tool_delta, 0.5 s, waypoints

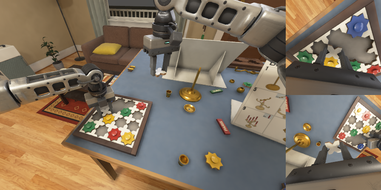R 60 208 365, -1 100 0, -90 0 -43, 40. L -179 413 337, 0 100 0, 88 0 48, 40. Base. Camera 443, 0 67 74, 100 0 0

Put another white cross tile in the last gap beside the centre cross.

R500500500500500500490 L500500509500500500490 B500500500
